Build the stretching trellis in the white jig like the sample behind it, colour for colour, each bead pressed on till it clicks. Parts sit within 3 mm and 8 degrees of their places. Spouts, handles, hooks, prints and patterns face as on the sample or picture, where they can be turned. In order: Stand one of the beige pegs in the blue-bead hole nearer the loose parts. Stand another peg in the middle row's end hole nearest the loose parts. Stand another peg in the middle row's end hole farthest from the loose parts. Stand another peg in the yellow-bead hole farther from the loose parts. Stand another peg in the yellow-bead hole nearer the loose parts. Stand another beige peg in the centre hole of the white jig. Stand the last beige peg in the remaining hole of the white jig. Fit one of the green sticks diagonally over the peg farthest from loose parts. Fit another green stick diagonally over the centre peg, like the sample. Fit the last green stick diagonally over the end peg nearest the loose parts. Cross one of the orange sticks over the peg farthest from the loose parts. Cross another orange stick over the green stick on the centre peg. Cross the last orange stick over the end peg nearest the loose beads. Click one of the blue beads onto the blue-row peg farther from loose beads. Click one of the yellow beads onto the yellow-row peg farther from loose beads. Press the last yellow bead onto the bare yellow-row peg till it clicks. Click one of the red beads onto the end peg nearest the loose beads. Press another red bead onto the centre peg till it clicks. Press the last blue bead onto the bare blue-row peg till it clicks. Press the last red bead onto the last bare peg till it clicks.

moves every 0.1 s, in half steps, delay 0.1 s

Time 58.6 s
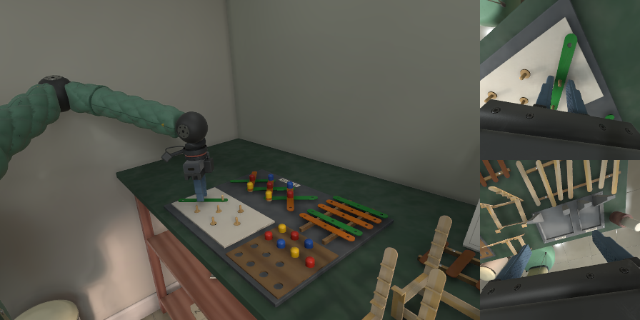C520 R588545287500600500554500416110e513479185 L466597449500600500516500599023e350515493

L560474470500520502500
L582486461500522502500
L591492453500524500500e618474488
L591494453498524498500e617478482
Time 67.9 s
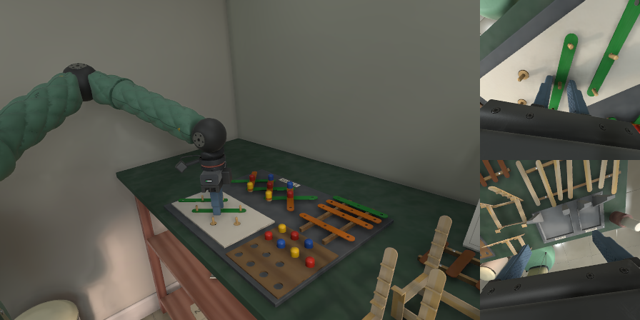C520 R588545286500600500554500416110e513479185 L479602431500600500515500599027e373510491

L496490499
L496468499
L504452499500502498500e503480492
L529456497500512500500e528476491
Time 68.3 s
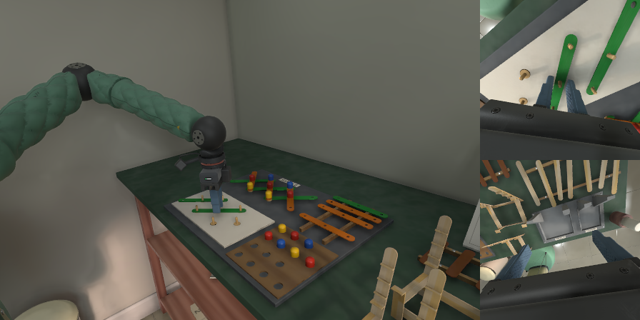C520 R588545287500600500554500416110e513479185 L479598431500600500515500599023e372508490

L556468495500520500500e559486488
L582482494500522500500e586492484
L599492491500522500500e601494479
L601494489500522500500
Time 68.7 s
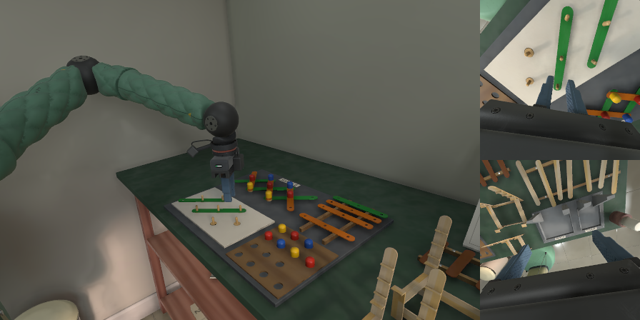C520 R588545286500600500554500416110e513479185 L494592430500600500529500596023e388504486

L599494491500522498500
L597494490498522498500
L599496491500524498500e599512468
L603498491500524498500e602510461
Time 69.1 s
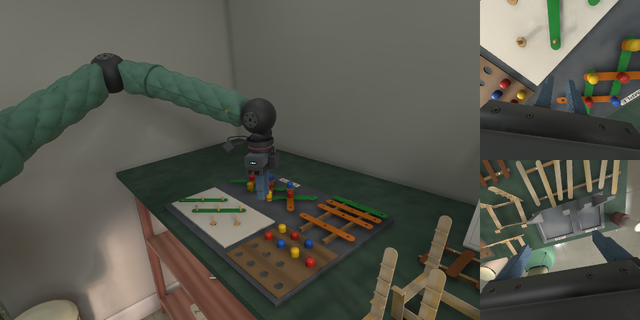C520 R588545286500600500554500416110e512478185 L516592427500600500545500589023e408505480

L601498491500522498500
L599498491500522498500
L603498491500522498500
L601500491500522500500
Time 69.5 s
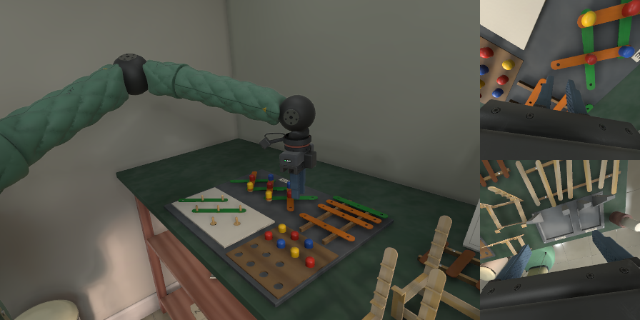C520 R588545286500600500554500416110e512478185 L540592425500600500560500580023e427509471

L599500491500522498500
L603502491500524498500
L597508492500522498500e592534437
L576520493500522498500e579538445
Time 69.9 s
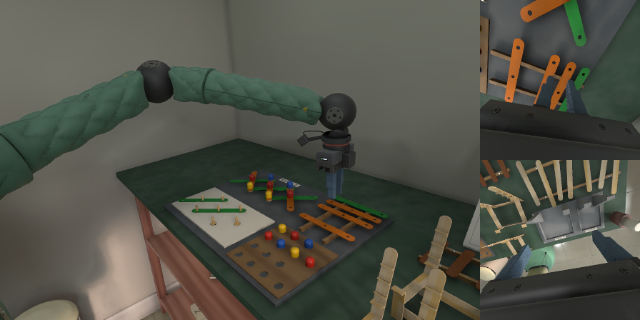C520 R588545286500600500554500416110e512478184 L562593422499600499573501568023e445515460

L554530495502522498500
L524522500
hold
L495494503500500498500
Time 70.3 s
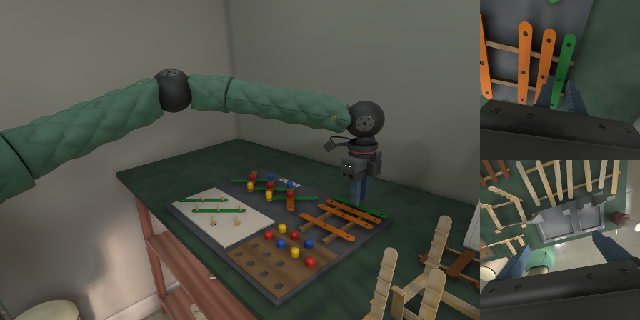C520 R588545287500600500554500416110e512478185 L573598421500600500580500560023e451519455

hold
L498498500
L498506500
L496512499
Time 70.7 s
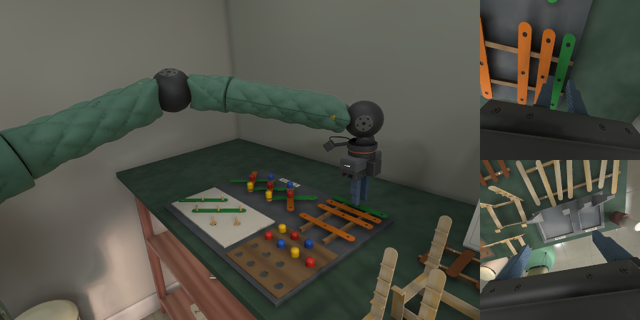C520 R588545286500600500554500416110e512478184 L572598421500600500580500559023e452519455

L496512499
L498510500
hold
hold
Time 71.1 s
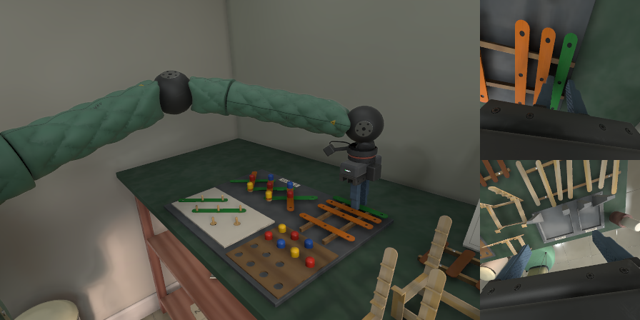C520 R588545286500600500554500416110e512478184 L572602421500600500580500559023e452521455

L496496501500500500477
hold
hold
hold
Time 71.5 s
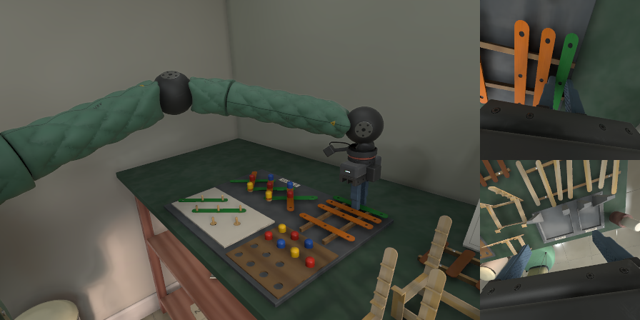C520 R588545286500600500554500416110e512478184 L572601421500600500580500559017e452521455

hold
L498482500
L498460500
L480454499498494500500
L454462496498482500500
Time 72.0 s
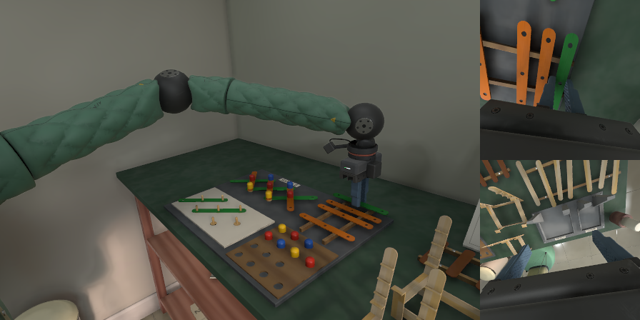C520 R588545286500600500554500416110e512478184 L572596421500600500580500560017e450517456

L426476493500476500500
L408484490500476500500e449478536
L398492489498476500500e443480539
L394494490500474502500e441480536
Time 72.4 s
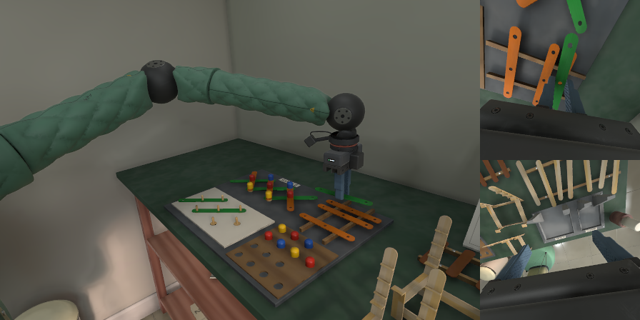C520 R588545287500600500554500416110e512478184 L555592420501600500568499573017e436510466

L394496490500474502500e442482533
L395496488500474502500e440484532
L396498488498474502500e440488530
L396500490498474500500
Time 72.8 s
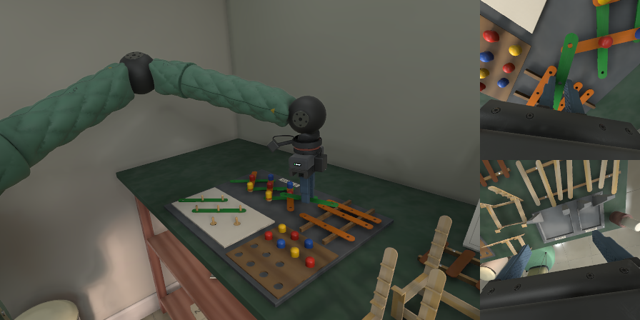C520 R588545286500600500554500416110e512478184 L533592417501600500553500585017e420505474

L394500490500476500500
L392500490500474502500
L395502488500474502500e439494524
L396504488500474502500e440492520
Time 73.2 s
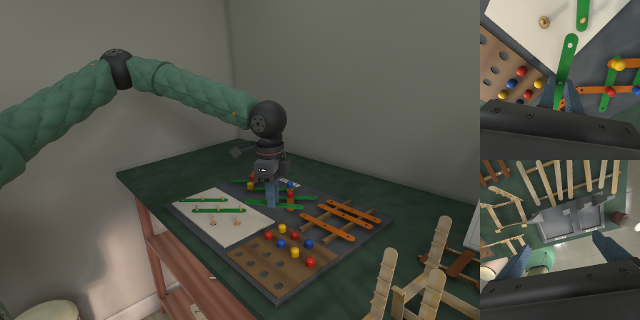C520 R588545286500600500554500416110e512479185 L510592415501600500535500594017e404502480

L412512491500476502500e453498516
L432522494500476502500e467508515
L458520497500482500500e486510508
L482508499500492500500
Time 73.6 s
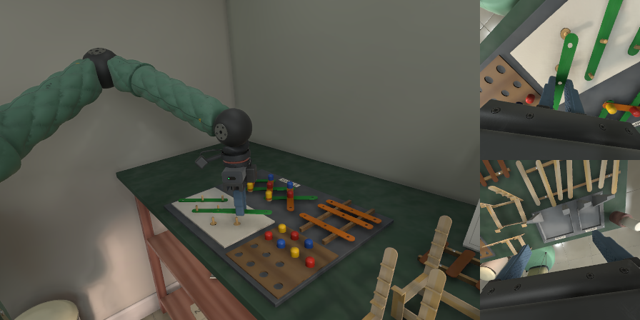C520 R588545286500600500554500416110e512479185 L493596414500600500517500598017e394502483

hold
hold
L498498500
L498500500
L496504499500498500500
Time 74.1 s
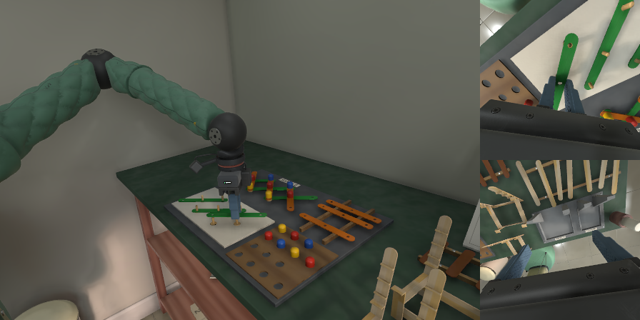C520 R588545286500600500554500416110e513479185 L492597413500600500516500599017e394502483

L496506499
L498508500
L498508502
L498508502
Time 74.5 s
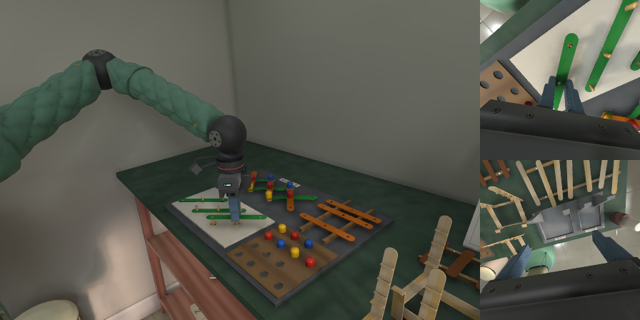C520 R588545286500600500554500416110e512479185 L492599413500600500515500599017e395503484

L498508502
L498510500
L498510500
L498508500
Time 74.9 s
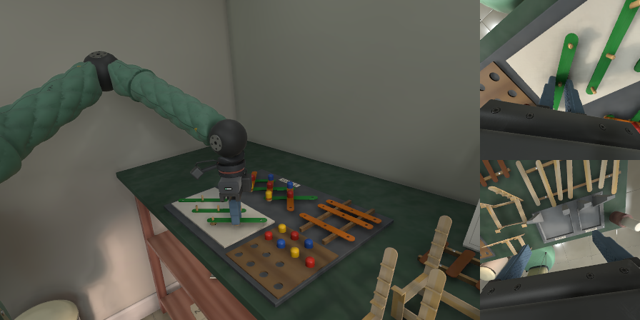C520 R588545286500600500554500416110e512479185 L492601413500600500515500599017e396504484

hold
L496500501
hold
L498498500
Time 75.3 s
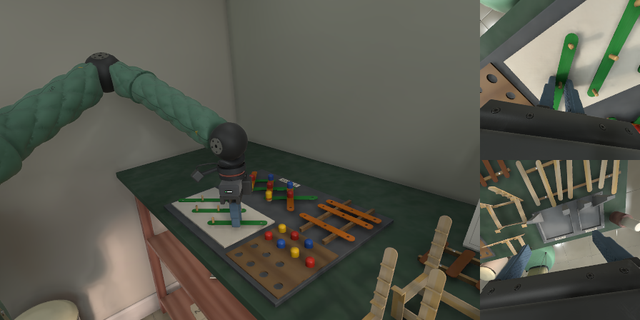C520 R588545286500600500554500416110e512479185 L492602414500600500515500599017e395504484

hold
hold
L498496502500500500510
L498496502500500500508
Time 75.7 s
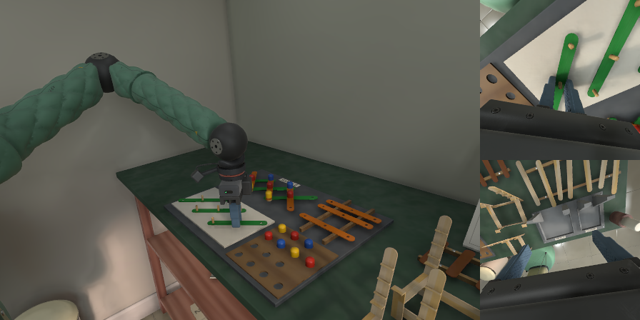C520 R588545286500600500554500416110e512479185 L492602413500600500515500599017e396504484

hold
hold
L498490500
L498468500
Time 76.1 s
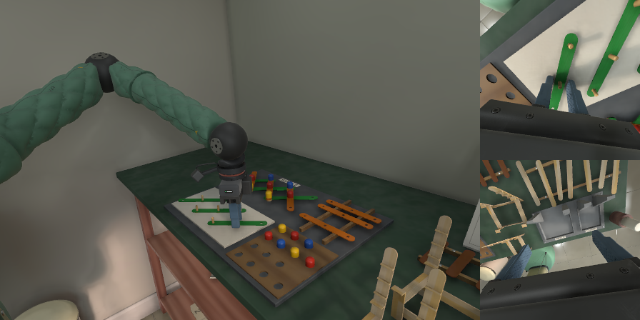C520 R588545286500600500554500416110e512479185 L492602414500600500515500599025e396504484

L504450499500504500500e501482494
L525456494500518500500e522484488
L551470486500530500500e552496483
L576484483500534500500e575506476
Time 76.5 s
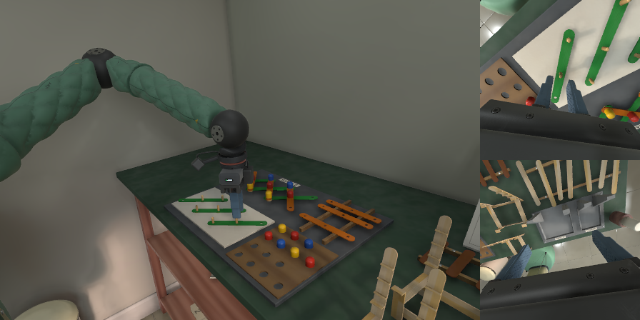C520 R588545286500600500554500416110e512479185 L496594412500600500524500597025e399500481

L589492481500534500500e586510472
L591496481500534498500e589516469
L591494479500534498500e585516468
L591498479500536498500e589524465
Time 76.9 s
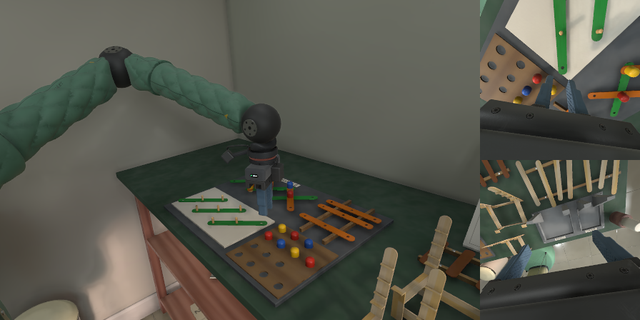C520 R588546287500600500554500416110e513478185 L516592408500600500548500588025e416502475

L593500479500536498500e588528462
L591502481500534500500e584530460
L584508482498534500500e580536461
L567524485498534498500e566540469
